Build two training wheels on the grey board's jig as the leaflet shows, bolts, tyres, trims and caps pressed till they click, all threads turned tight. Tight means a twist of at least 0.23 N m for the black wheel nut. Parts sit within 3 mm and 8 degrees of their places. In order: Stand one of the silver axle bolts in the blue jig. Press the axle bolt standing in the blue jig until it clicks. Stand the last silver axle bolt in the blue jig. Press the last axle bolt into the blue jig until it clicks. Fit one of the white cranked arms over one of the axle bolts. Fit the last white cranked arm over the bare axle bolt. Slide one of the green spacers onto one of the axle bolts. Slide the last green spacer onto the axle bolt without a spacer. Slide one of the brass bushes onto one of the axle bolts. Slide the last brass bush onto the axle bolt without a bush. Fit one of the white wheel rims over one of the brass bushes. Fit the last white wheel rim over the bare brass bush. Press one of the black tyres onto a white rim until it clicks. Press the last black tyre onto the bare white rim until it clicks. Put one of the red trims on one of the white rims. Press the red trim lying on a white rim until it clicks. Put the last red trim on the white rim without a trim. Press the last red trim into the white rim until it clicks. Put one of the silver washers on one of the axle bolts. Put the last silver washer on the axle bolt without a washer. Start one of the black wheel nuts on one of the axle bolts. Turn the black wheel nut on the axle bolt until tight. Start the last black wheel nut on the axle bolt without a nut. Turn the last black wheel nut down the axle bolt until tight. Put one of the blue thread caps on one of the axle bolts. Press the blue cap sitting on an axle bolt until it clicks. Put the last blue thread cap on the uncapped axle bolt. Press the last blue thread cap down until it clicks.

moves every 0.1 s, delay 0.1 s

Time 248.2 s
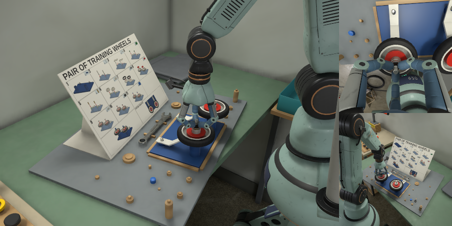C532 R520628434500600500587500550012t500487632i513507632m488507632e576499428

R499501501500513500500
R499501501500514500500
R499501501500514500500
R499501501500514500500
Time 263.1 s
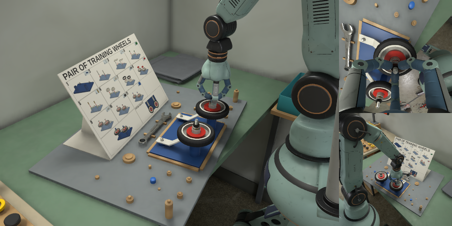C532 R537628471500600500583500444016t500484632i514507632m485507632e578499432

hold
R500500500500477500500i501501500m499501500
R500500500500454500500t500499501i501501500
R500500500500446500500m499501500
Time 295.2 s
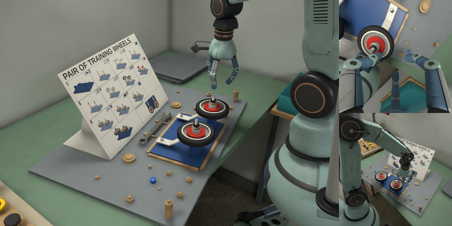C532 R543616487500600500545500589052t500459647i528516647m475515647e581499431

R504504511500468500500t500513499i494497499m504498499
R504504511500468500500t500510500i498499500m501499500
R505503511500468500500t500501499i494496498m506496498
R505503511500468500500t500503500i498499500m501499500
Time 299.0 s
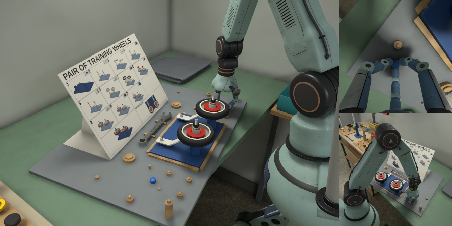C532 R551655504500600500402500521016t500485647i514508647m486508647e564515466

Rt500503498i495497497m505497497
Rt500506496i491495494m509495494
Rt500508495i489494493m512494493
Rt500508496i490494494m511494494
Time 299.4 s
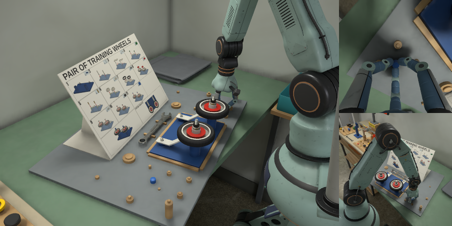C532 R551655504500600500402500521013t500486646i513507646m487507646e564515466

Ri490495495
hold
Rm511495495
R500498500
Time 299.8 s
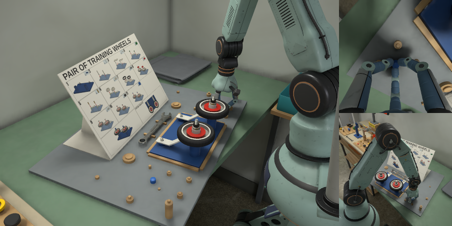C532 R551655504500600500402500521012t500487646i512507646m487507646e564515466

R500492500
R500484500
R499470498i491493495m511495494
R497458493
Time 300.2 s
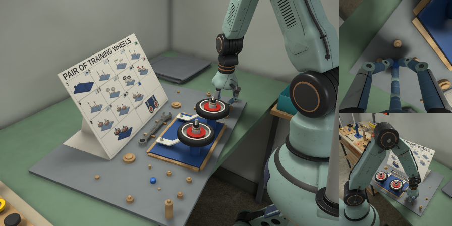C532 R551651504500600500402500520012t500487646i512508646m487507646e566513463

R492456481
R486459471
R483463464
R482465463
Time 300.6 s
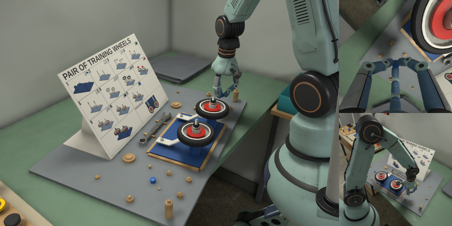C532 R548633496500600501402499521012t500487646i513507646m487507646e572504446

R482466462
R482466462
R484470466
R487476472
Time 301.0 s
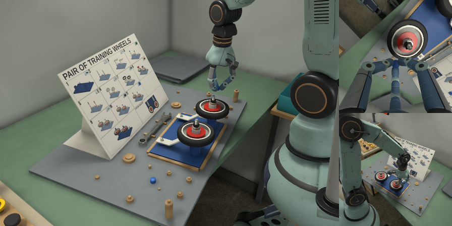C532 R540618480500600501402500521012t500487646i513507646m488507646e582498429

R491490482
R495502491
R497504497
R499502499499500500500
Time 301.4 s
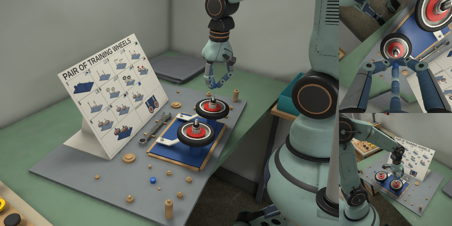C532 R537613471500600501402500521012t500487646i513507646m488507646e587497424

hold
hold
hold
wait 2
R501508500
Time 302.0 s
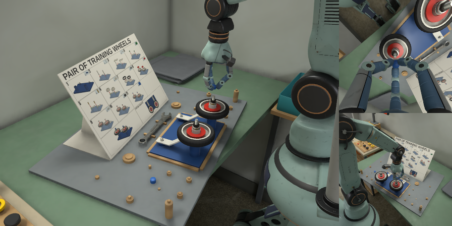C532 R536613471500600500402500521012t500487646i513507646m488507646e586497424

R502515499
R502516499
R501513499
R501511499
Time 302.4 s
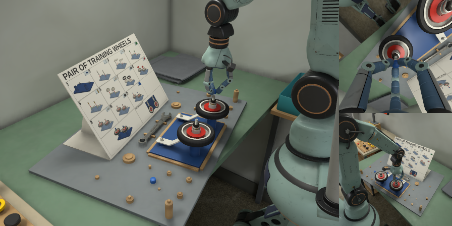C532 R537618471500600500402500521012t500487646i513507646m488507646e584498426

R500509500t500506497i493496496m508497496
Rt500502499i497499499m503499499
R500502500t500499500i501500500m499500500
Rt500497500i503501500m497501500
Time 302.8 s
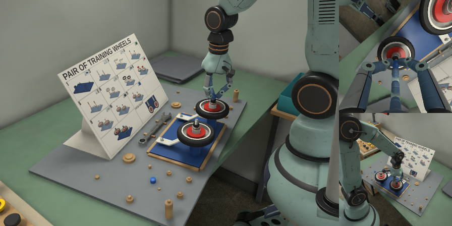C532 R537622471500600500402500521013t500487646i513507646m487507646e582498428

R500500500t500496500i503502500m497502500
hold
Rt500497500m498501500
Ri501501500m498501500
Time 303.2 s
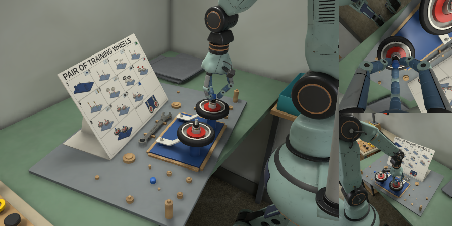C532 R537622471500600500402500521021t500482646i516509646m484509646e582498428

Rt500498500i501501500
hold
hold
Ri501500500
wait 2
R500496500
R500492500
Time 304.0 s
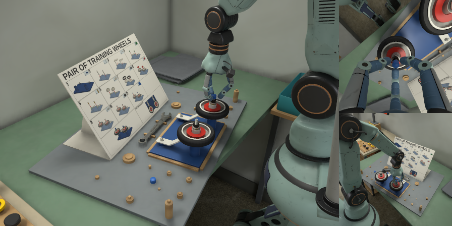C532 R537622471500600500402500521025t500480646i518510646m482510646e582498428

R499490500
R499490500
R500494500
hold
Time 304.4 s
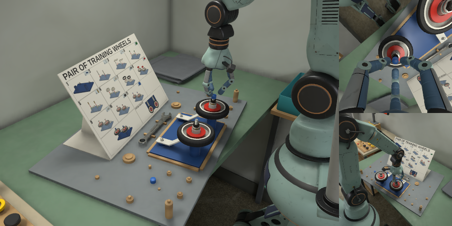C532 R537617471500600500402500521025t500480646i518510646m482510646e584498426

hold
Rt500503500i496498500m504498500
hold
Rt500503500m504498500
Rt500503501i496498500m504498500
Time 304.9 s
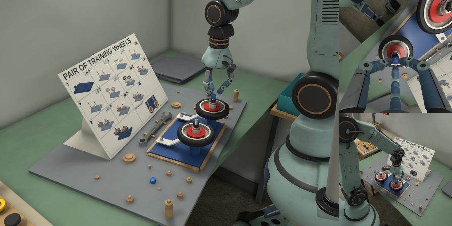C532 R537617471500600500402500521019t500483646i515508646m485508646e585498426

Rt500503500i496498500m504498500
Rt500504500i496498500m504498500
Rt500505500i496498500m504498500
Ri496498500m504498500
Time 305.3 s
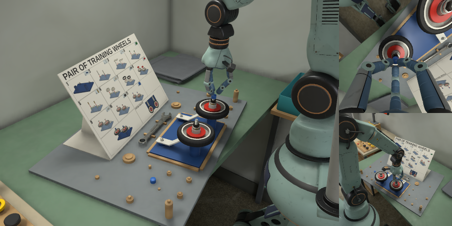C532 R537617471500600500402500521010t500487646i511506646m490506647e585498426

Rt500504500i496498500m504498500
Rt500505500i496497500m504497500
Ri496497500m504497500
Rt500505500
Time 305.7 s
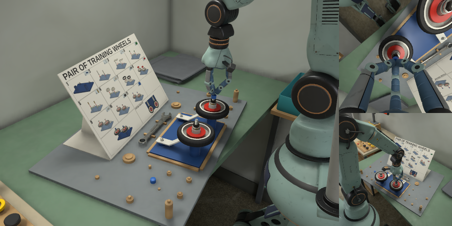C532 R537617471500600500402500521001t500492647i507504647m493504647e585498426

Rt500504498i494497497m507496497
R500503500t500505497i493496496m507496496
R500507500t500505497i493496496m507496496
R500510500m507496496
R500513500
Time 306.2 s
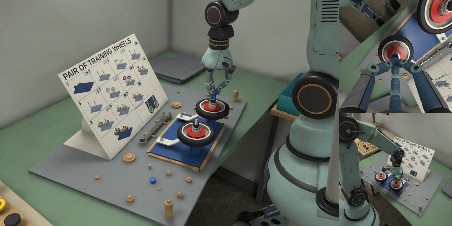C532 R537618471500600500402500521000t500492647i507503647m494503648e584498426

R501515499
R502518499t500508497i490496496m510495495
hold
hold
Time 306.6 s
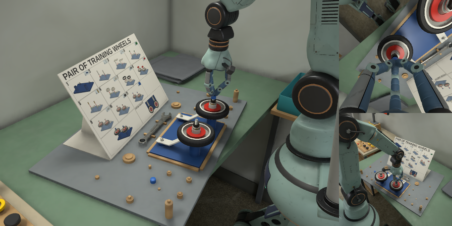C532 R536619471499600501402499521000t500492647i507503646m494503647e584498427

Rm510495495
hold
R501517500
R501510500
R501502499
R500490498t500502498i496498497m505498497
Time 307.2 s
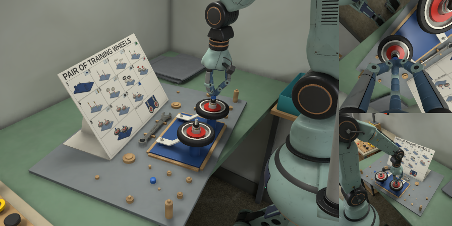C532 R537619471499600500402499521000t500493647i506503647m493503647e584498427

R497481496500499500500t500493499i505503499m496503499
R489485486500496500500t500487499i511506499m489507499
R480496475500492500500t500488500i511507500m489507500
R472503467500490500500
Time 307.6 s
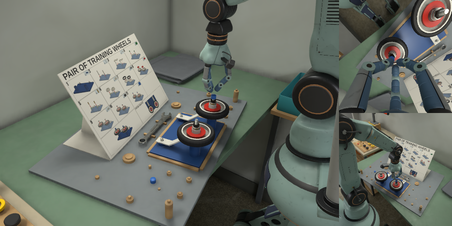C532 R534613466500600500401500517014t500484646i512507646m488507646e587497424

R469506462500488500500
R467507458499487500500
R467506457499488500500
R466506458499488500500
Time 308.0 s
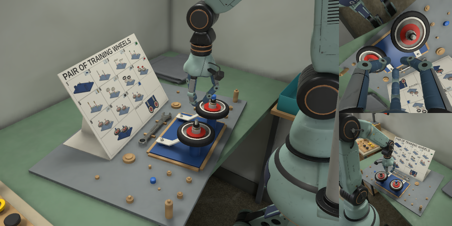C532 R520616450501600501400501499026t500479647i518511647m482511647e584498427

R466507458499487501500
R467507458499487501500
R466506458499487501500
R466506459499488500500
